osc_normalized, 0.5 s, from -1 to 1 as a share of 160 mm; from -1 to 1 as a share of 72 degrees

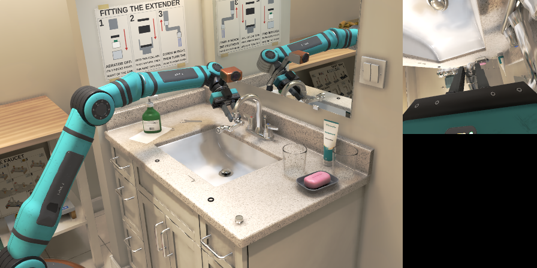R 720 569 106, 47 -67 -57, 82 58 0, 24. Base. Camera 927 -971 733, -20 89 -41, 98 19 -6

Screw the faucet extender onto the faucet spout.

[-0.008, -0.003, 0.000, -0.002, 0.001, 0.091, 1.00, 0.000, 0.000, 0.000]
